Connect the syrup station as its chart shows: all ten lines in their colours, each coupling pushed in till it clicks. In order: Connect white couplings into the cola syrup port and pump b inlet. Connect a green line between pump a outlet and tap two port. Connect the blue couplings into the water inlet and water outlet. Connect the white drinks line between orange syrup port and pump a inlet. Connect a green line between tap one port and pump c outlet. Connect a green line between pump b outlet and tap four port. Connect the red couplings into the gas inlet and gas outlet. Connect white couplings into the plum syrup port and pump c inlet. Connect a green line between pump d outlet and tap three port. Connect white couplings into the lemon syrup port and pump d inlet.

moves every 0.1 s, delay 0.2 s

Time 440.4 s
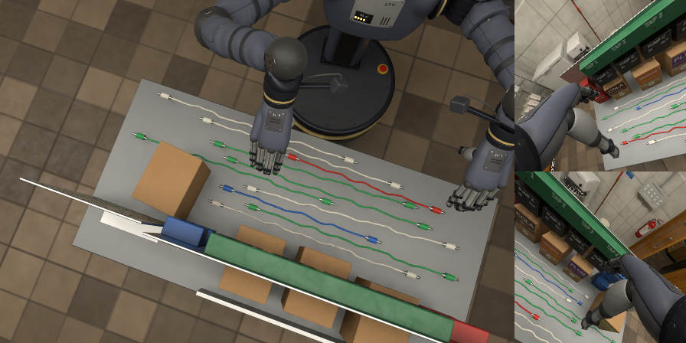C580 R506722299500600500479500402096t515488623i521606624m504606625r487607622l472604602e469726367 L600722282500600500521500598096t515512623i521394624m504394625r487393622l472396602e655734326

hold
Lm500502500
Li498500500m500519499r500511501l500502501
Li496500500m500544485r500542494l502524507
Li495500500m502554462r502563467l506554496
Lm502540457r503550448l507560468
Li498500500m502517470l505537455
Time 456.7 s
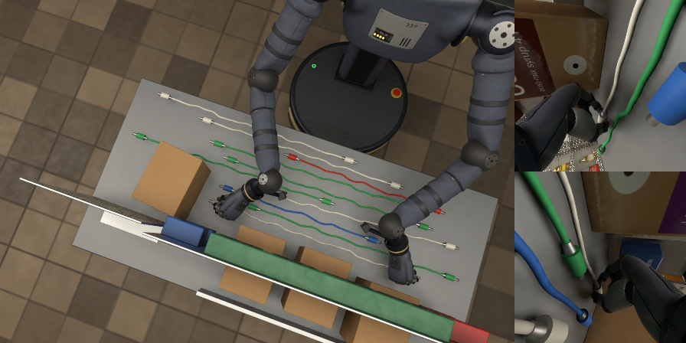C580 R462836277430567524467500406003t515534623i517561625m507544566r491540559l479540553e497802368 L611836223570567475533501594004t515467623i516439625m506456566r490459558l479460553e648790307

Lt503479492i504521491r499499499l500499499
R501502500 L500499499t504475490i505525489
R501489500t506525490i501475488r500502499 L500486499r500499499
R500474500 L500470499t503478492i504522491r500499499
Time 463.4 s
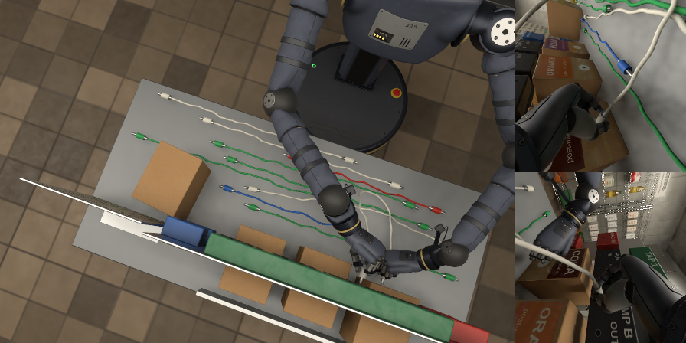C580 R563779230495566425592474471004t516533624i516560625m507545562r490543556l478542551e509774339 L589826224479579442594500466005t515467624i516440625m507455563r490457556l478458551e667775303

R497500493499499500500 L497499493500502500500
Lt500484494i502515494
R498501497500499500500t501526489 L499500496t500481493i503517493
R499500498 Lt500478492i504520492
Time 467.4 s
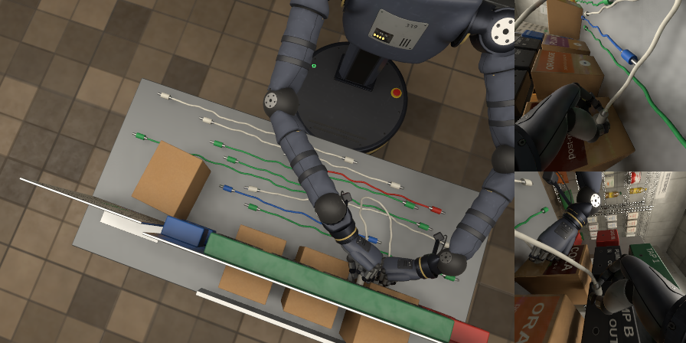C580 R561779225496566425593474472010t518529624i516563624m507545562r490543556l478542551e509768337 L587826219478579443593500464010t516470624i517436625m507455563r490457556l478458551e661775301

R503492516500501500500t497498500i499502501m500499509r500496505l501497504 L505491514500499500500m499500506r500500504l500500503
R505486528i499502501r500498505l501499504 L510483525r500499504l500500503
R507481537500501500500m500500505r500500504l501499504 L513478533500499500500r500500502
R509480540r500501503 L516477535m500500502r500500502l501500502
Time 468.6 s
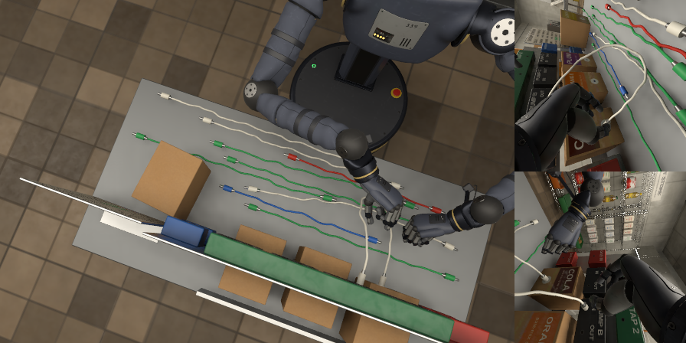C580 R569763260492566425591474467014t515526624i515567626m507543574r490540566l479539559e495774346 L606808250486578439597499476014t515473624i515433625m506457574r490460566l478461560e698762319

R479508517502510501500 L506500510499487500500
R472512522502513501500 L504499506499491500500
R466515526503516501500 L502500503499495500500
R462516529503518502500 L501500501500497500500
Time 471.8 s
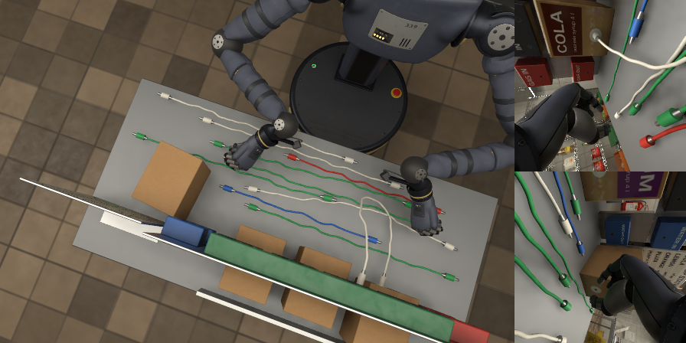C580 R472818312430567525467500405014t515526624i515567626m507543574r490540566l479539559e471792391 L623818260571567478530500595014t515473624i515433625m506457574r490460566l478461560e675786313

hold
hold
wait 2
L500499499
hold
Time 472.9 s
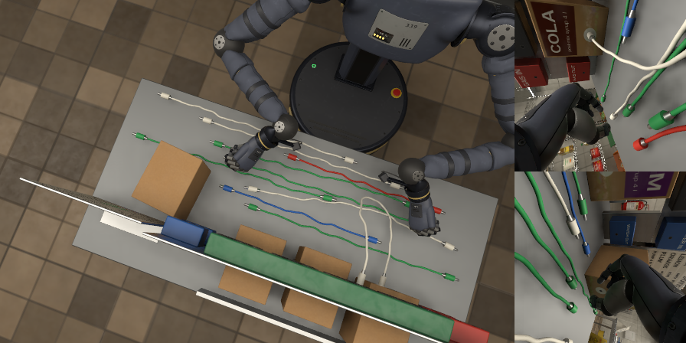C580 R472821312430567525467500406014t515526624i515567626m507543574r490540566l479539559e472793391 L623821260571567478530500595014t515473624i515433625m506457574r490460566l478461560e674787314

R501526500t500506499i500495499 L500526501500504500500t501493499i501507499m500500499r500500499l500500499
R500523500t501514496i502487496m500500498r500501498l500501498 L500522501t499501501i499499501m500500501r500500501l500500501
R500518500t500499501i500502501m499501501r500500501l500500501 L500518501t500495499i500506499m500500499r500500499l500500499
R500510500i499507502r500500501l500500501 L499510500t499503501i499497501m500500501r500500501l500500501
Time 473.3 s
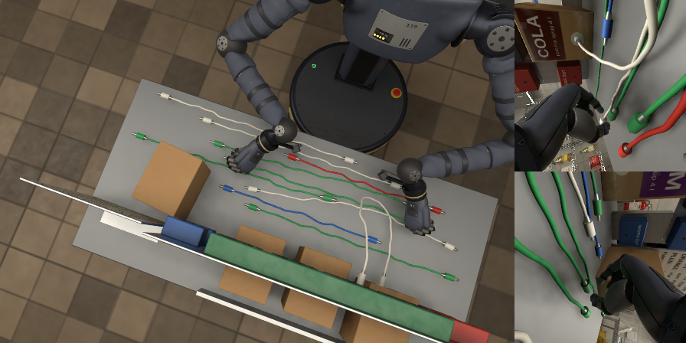C580 R473831312430567525467500406009t515529624i515564625m507543574r490540566l479539559e474796393 L623832261569567473537500593009t516470624i516437625m506456574r490460566l479461559e676789316

R500507501t501492502i499508502 L499504499
L499501499t500503501i500496501
Rt500499500
Rt500504500i500498500 Lt500499500i500501500
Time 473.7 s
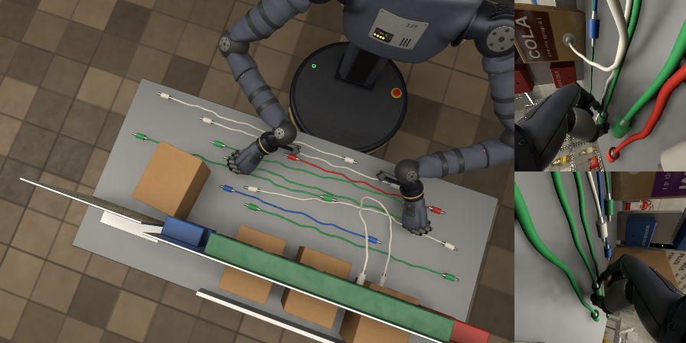C580 R473836312430567525467500406010t515529624i515564625m506544575r490540566l479539560e475798393 L623836261569567473537500593009t515470624i515437625m506457574r490460566l479461560e675791317

Rt501508499i501494499m500499499r500500499l500500499 Lt501493499i501506499m500500499r500500499l500500499
Rt500503500i500498500m500499500r500501500l501500500 Lt502488497i502511497m500500497r500500497l501500497
Rt501507498i501493498m500500499r500500499l500500499 Lt501489497
Rt501515495i502486495m500500497r500500497l500500498 Lt501493498i501508498m500500497r500500497l501499497
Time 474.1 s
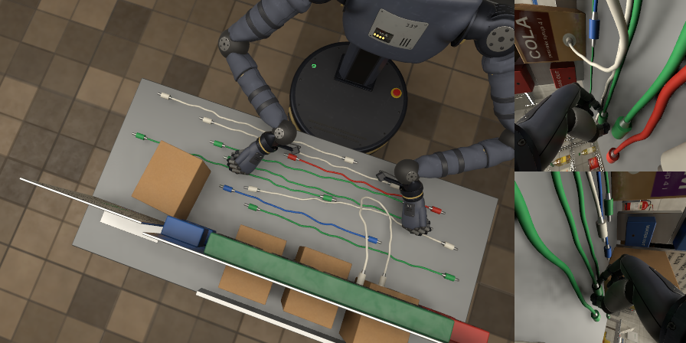C580 R473836312430567524467500406007t515531624i516563625m506544574r490540566l479539559e475798393 L623836261569567472537500593008t515470624i515438626m506457574r490460566l478461560e675791317

Rt501516495i502484495l500500497 Li501507498m500500497r500500497l501500497
Rt501508498i501491498m500500497r500500497 Lt501495499i501506499m500500497r500500497l500500498
R500501500t501506498i501494498m500500497r500500497l501501497 L501502500t501496499i501505499m500500497r500500497l500500498
R501502500t501508498i501492498m500500497 L501503500t501494498i501507498m500500497r500499498l500499499
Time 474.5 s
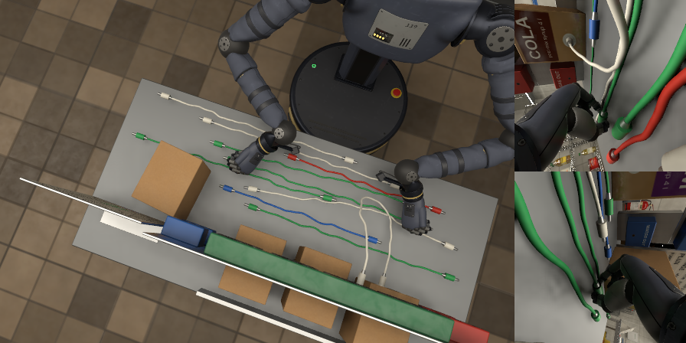C580 R473836312430567525467500406004t515534623i516561625m506544572r490540564l479539558e475798393 L622836260569567472537500593005t515467624i515439625m506456571r490460563l479461556e675791317

R501502500t501511497i501490497m500500497r500500497l501501498 Lt502484495i503516494
Rt502512496i502488496m500500497r500501497l500500498 Lt503474490i505525489l500499499
Rt502515495i503485494m500500497l500500498 Lt503471488i505528487m500499498r499499498l500499498
Rt502518494i503482493m500500497r500501498l500500498 Lm500499497
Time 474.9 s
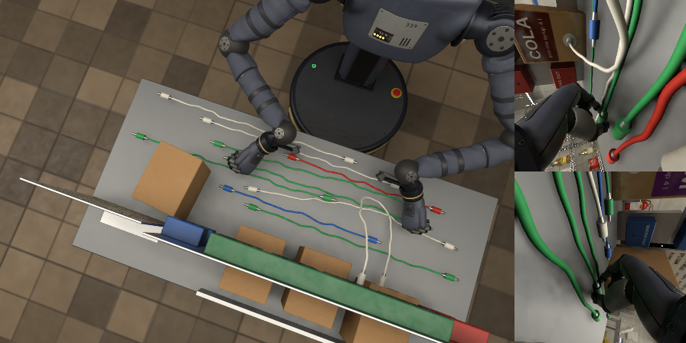C580 R473837312430567524467500406004t515533624i515561625m506544568r490540560l479540554e475798393 L622836260569567472537501593005t515467624i515439625m507456567r490459560l479460554e675791317

Rt502520493i503480492m500500497r499501498l500501498 Lr500499498l500499498
Rt503523491i504477491m500501498 Li505529487m500500498r500499498
Rt504526489i505475489m500501498r499501499
Rr500502499l500501500
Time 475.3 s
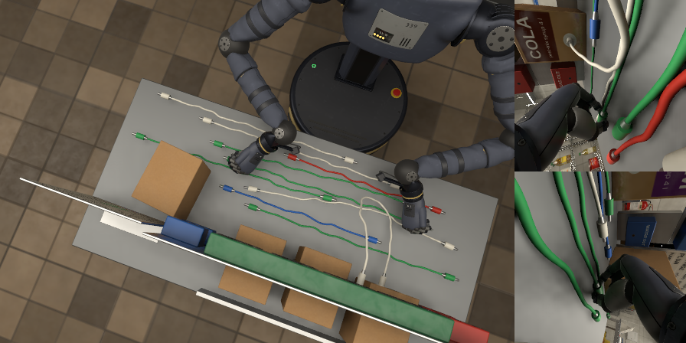C580 R473837312430567524467500406003t515534624i515561625m506544564r490541557l479540552e475798393 L623836260569567472537501593003t514466624i516439625m507455564r490459558l478459552e675791317

Rt504526489i505473488 L501503501
hold
R500499501 L501501501
R502487504 L503488505
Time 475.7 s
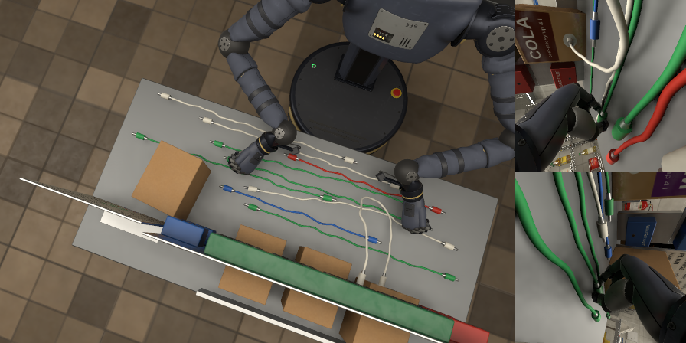C580 R473837312430567524467500406003t515534623i516561625m506545563r490543556l478542551e475798393 L622836260569567472537501593003t514466624i515439625m507455563r490458556l478458551e675791317

R503472509t503523491i504476490 L505473510
R506461517t502515495i502484494l500500499e487487506 L507461517t504475490i505526488r500499499
R509458526500499500500t502512496i502487495 L508458525500501500500t503483494i503519493m500499499l500500499
R514464532500498500500t502516495i503484494 L509462533500504500500t503486496i503516495e519484502
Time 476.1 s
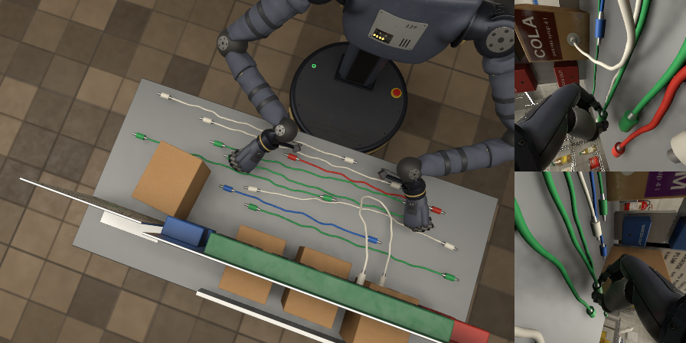C580 R473831314430567524467500406003t515534624i516561625m506545562r490543556l478542551e473796394 L623831262569567472537500593003t514466624i516440625m507455563r490458556l478458551e677789317

R520471533499496500500t502519493i503481493 L508468537500508500500t502482494i503519493
R523476521498494499500t502522492i504479492 L502472528501513500500t502479492i503522491
R524478507498492498500t503525490i505476490l500500501 L495475515501516500500t503476491i504524490
R528477494497489498500t503527489i505474488 L492481503501515500500t503473489i505526488
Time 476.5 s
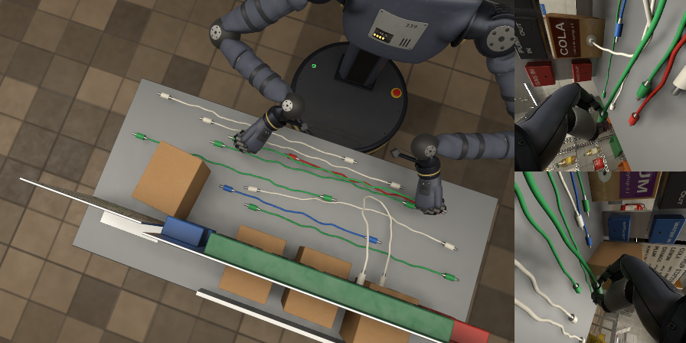C580 R478817325430568522470499405004t515534624i516561625m506545562r490543556l478542550e468792400 L626817273567567469542501591005t515467624i516440626m507454562r490457556l478458550e686783319

R532474486496485497500t502520493i504480492 L492487498501511500500t503475490i504525489
R536472478495483496500t501511496i502488496l501500500 L493491496501508500500t503484495i501517494
R537471473494483496500e507498471 L493493496501508500500t504487496i499514495
R537471472494483497500 L494494495500508500500
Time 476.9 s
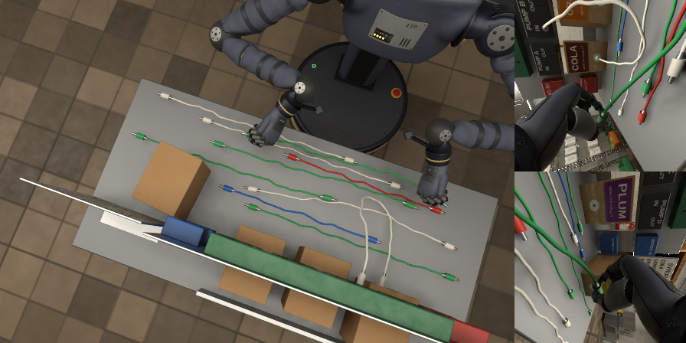C580 R492805325430571505487495401003t515534624i516561625m506545562r490543556l478542551e469792396 L624807278558568455561500579004t513466624i518440626m507454562r490457556l478458550e691777319

R536470473495483497500 L494494495500507501500t505487496
R537468475495483496500i502489496 L494493495500507501500
R536467478494483496500t502515495i502486495 L494492495500507500500
R533468483495485497500t503518494i503483494 L492487493501511500500
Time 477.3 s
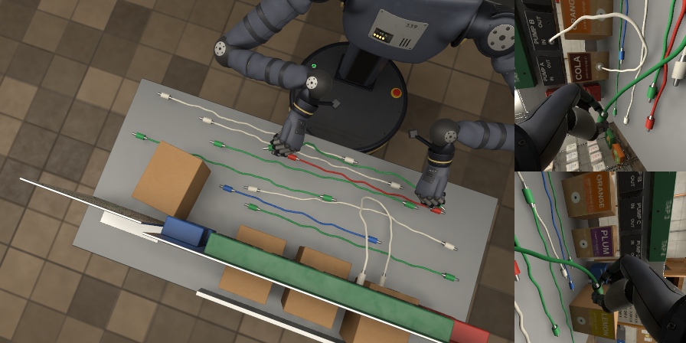C580 R508793312435574482512487402004t515533624i516561625m506545562r490543556l478542551e473791383 L621804276553568449570499572005t515467624i515440626m507454562r490457556l478458550e692775319

R530470487495486497500t503521493i504480493 L490482491501516501500
R527471489495486497500t502519493i503482493 L490476491501518501500t501484495i503515495l500500501
R526472492496487497500t502511497i501488496 L490473493501519501500t501481494i503518493
R524472494496487497500 L491470496500520501500t501478492i504521491
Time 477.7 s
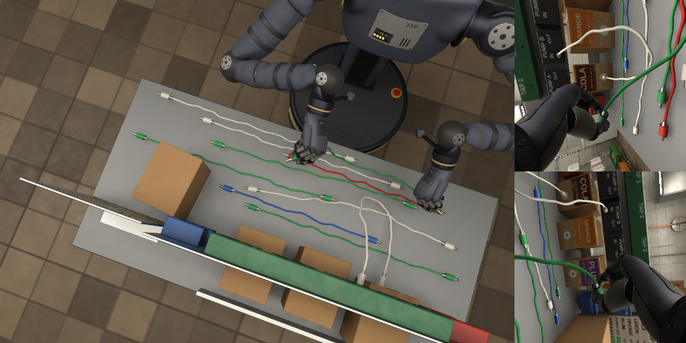C580 R521780304443574465531480407004t515534624i516561625m506545562r490543556l478542551e478788371 L617799273546569443579499562005t516467624i515440626m507454562r490457556l478458550e695770320

R523473495495486497500e502490488 L492470499500520501500t502476491i504524490
R522474496495486497500t502514496i502487496e501490490 L492471503501520501500t503473489i504526488
R522475496495486497500t502517494i502484494 L490473505501519501500t504470487i504528486
R521476492495486497500t503520493i503482493 L488476500501519500500
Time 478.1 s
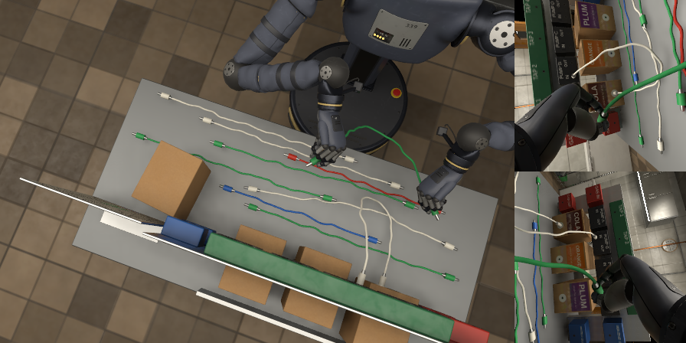C580 R534767300457573447550471418005t515533624i516561625m506545562r490543556l478542551e481784364 L612786270525569432594499534004t514467624i517440626m507454562r490457556l478458551e701761322

R520476485496485496500t503522491i504479491 L486478493501519500500t506471487
R520475474496485496500t504525490i505476490 L485481486501517501500t507471487
R521473465495485497500t504527488i504474488 L486485482501513501500
R521472460494484497500 L489489482501510501500
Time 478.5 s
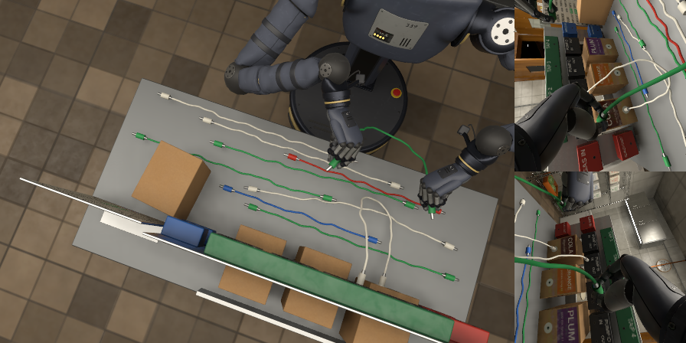C580 R544756296473571435565464433004t515534624i517561625m506545562r490543556l478542551e482780360 L606775270505570429600499505004t512466624i516440625m507454562r490457556l478458551e703755323

R521472459494484496500 L490490484500509500500
R519472459494485496500 L488489481500511500500e486499486
R517475458495485497500 L485488475500513500500t506478492i503521492l501500500e481500482
R511484456496487497500 L481491465501513501500t506482494i503517494e474502477
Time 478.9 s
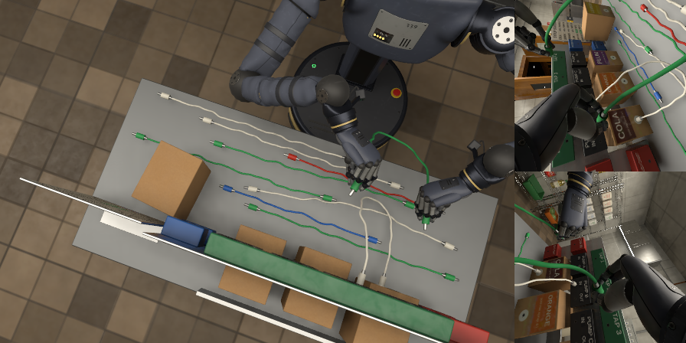C580 R554744279492567426576456452003t515534624i516560625m506545562r490543556l478542551e487775352 L600770263492571430599500488004t513466624i516440625m507454562r490457556l478458551e699755318

R503494454496491497500 L479496457501512501500t506479492i504520492
R494506454497495498500 L480505454500508500500t504476490i504523490
R488515457 L483513457t503473489i503526488
R488519462499499500500 L486518464t504471488i502529486
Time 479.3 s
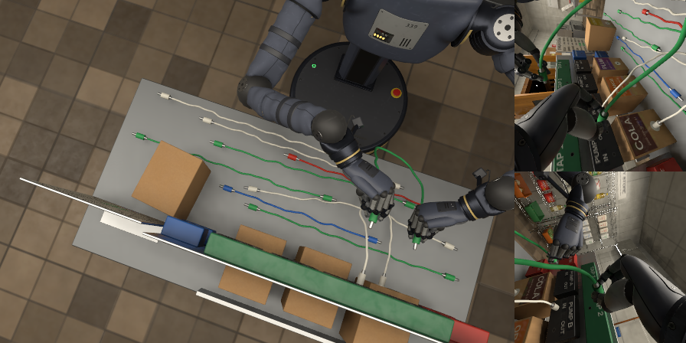C580 R560736260509562422581451469003t515534624i516560625m506545562r490543556l478542551e492769345 L592766249478572434595501470004t516466624i517440626m507454562r490457556l478458551e689756309

R491519468 L489518469499500500500
R496518473 L492518475
R500516477 L494518480
R502513481t503523491i504477490 L495516484
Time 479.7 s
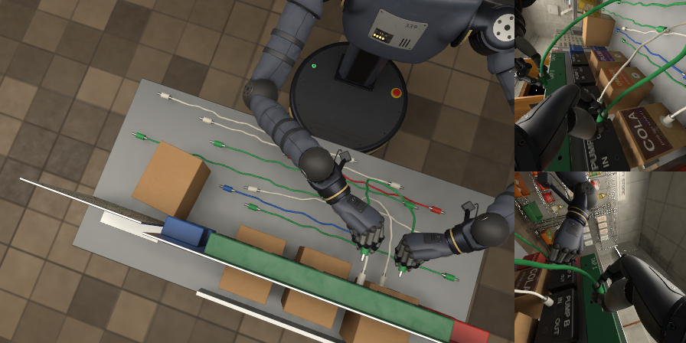C580 R555743243511561422582450472003t515534624i516560625m506545562r490543556l478542551e496768343 L585773232476572434594501467004t514466624i516440626m507454562r490457556l478458551e676760302

R501511485t503521492i504479491 L496513487t505478491i503521491
R500507492t502512496i499487495 L497507492t504486496i501513496
R500502498t506510497i495489496
Rt507511497i499489496
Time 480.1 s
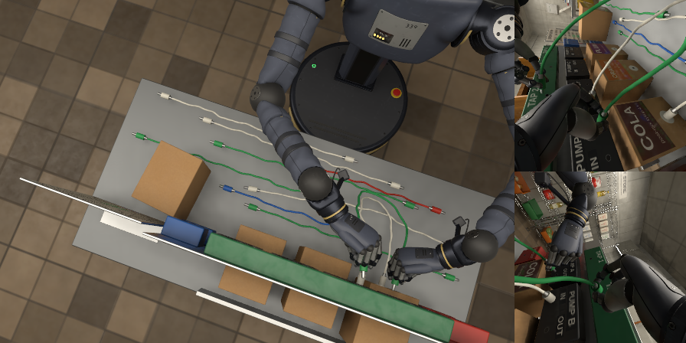C580 R555749234511561422582450472002t513535623i523560625m506545562r490543556l478542551e501768340 L583780224476571434594501467004t515466624i515440625m507454562r490457556l478458551e670762300

Rt505513496 L501499501
hold
hold
R499500499 Lt501486495
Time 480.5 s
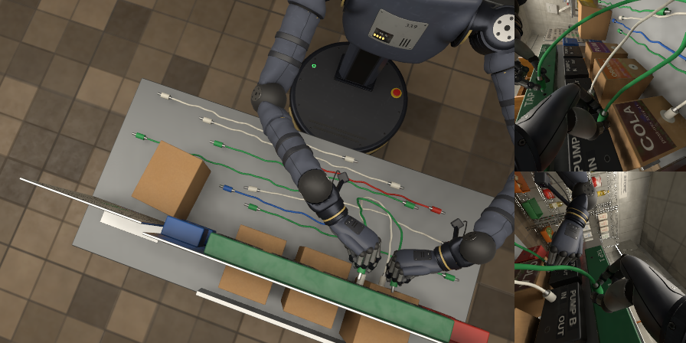C580 R555750234511561422582450472005t517533624i516560625m506545562r490543556l478542551e501769340 L583780224476571434594501467005t516466624i515439626m507454562r490457556l478458551e669763300

Rt501513496
hold
hold
hold
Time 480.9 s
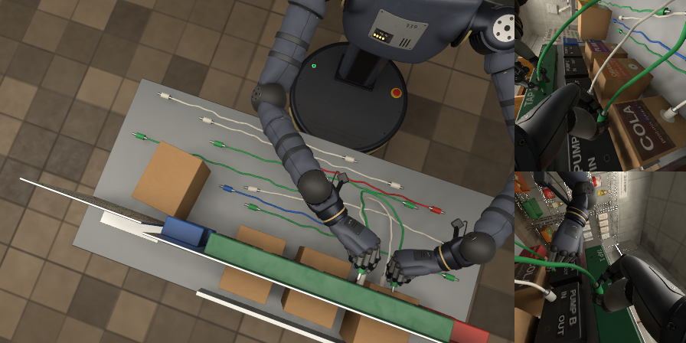C580 R555750234511561422582450472005t517533624i516560625m506545562r490543556l478542551e501768340 L583780224476571434594501467005t516466624i515439626m507454562r490457556l478458551e669763300

hold
hold
Lt500486496
hold
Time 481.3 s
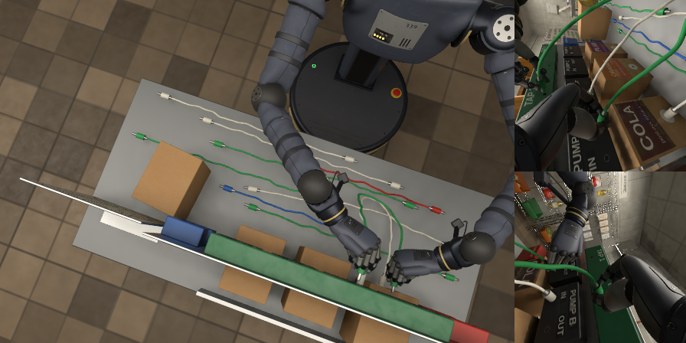C580 R555750234511561422582450472005t516533624i516561625m506545562r490543556l478542551e501768340 L583780224477571434594501467005t516466624i515439626m507454562r490457556l478458551e669763300

hold
hold
hold
hold
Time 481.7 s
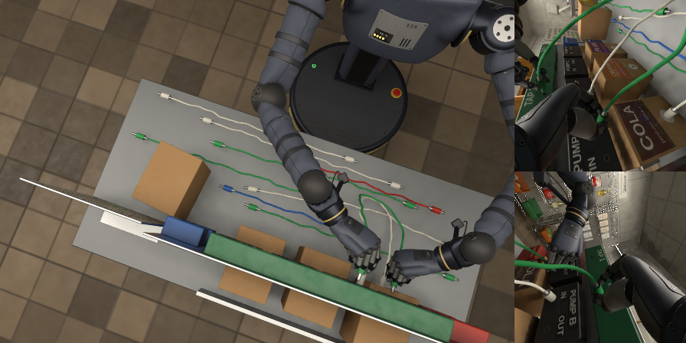C580 R555750234511561422582450472005t516533624i516561625m506545562r490543556l478542551e501768340 L583780224477571434594501467005t515466624i515439626m507454562r490457556l478458551e669763300

Rt500513496
hold
hold
hold
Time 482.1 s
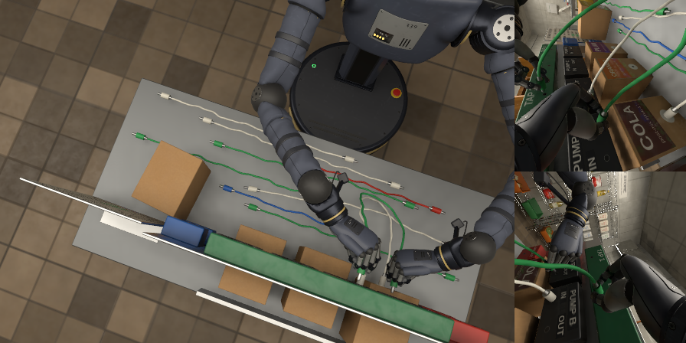C580 R555750234511561422582450472004t516533624i516561625m506545562r490543556l478542551e501768340 L583780224477571434594501467005t515466624i515439626m507454562r490457556l478458551e669763300

Lt501486495i503515495
hold
hold
hold
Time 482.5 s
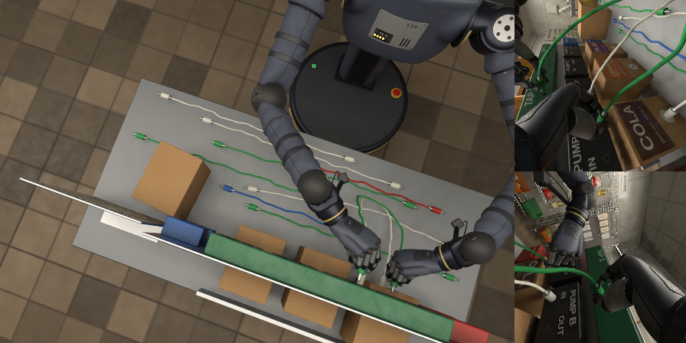C580 R555750234511561422582450472004t515533624i516561625m506545562r490543556l478542551e501768340 L583780224477571434594501467005t515466624i515439626m507454562r490457556l478458551e669763300

hold
hold
hold
hold
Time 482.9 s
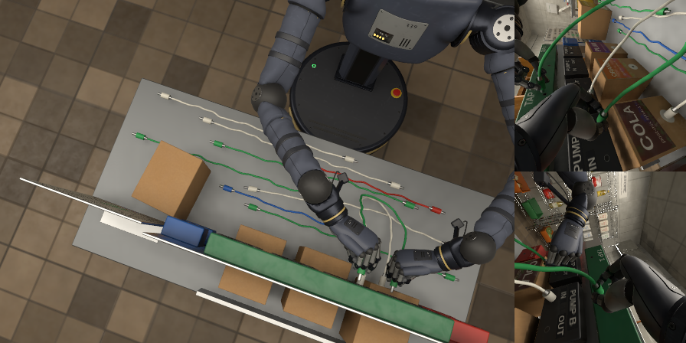C580 R555750234511561422582450472004t515533624i516561625m506545562r490543556l478542551e501768340 L583780224477571434594501467005t514466624i517439626m507454562r490457556l478458551e669763300

hold
hold
hold
hold
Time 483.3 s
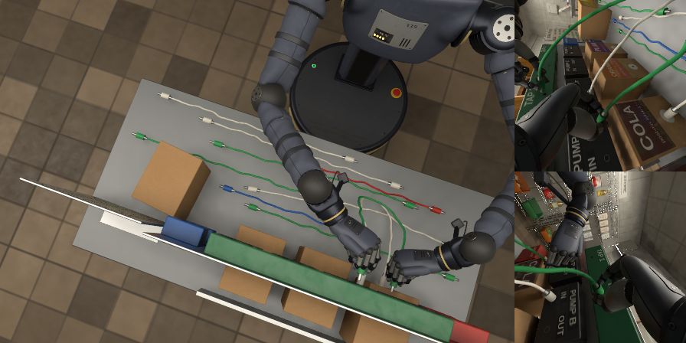C580 R555750234511561422582450472004t514533624i516561625m506545562r490543556l478542551e501768340 L583780224477571434594501467005t514466624i517439626m507454562r490457556l478458551e669763300

hold
hold
Rt503513496
hold
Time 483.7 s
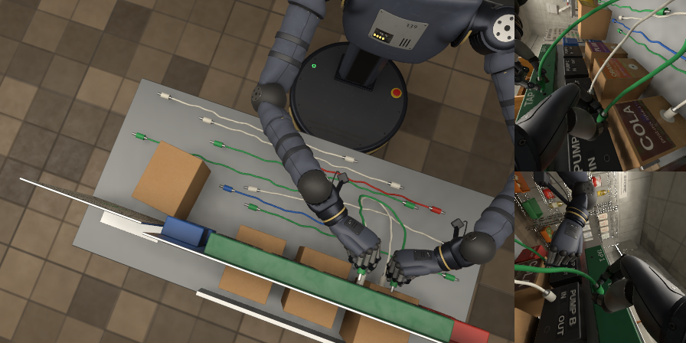C580 R555750234511561422582450472004t514533624i516561625m506545562r490543556l478542551e501768340 L583780224477571434594501467005t514466624i517439626m507454562r490457556l478458551e669763300

hold
hold
hold
hold
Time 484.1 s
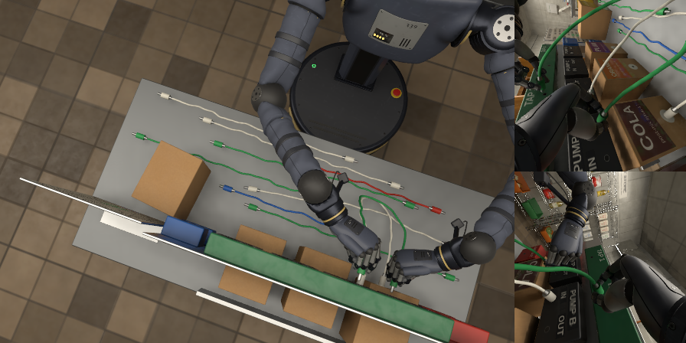C580 R555750234511561422582450472004t515533624i516561625m506545562r490543556l478542551e501768340 L583780224477571434594501467005t514466624i517439626m507454562r490457556l478458551e669763300

Lt503486496
hold
hold
hold
hold
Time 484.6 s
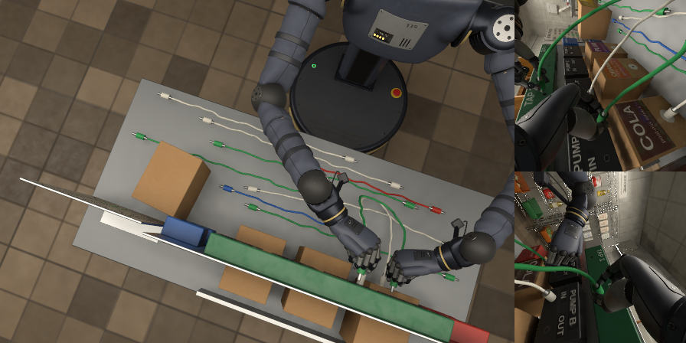C580 R555750234511561422582450472004t515533624i516561625m506545562r490543556l478542551e501768340 L583780224477571434594501467005t515466624i517439626m507454562r490457556l478458551e669763300

hold
hold
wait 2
R500499498503500499500 L498497499502498499500
R500499496506500498500 L496495499504497498500
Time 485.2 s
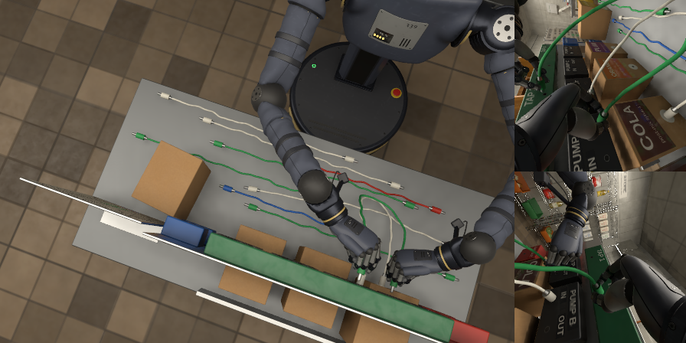C580 R555750234511561422582450472004t515533624i516561625m506545562r490543556l478542551e501768340 L583780224477571434594501467005t515466624i517439626m507454562r490457556l478458551e669763300

R500499495 L496496498504498498500
R499501496502500500500 L497500497
R498500495 L498500494500500500500
R498499494 L498500494
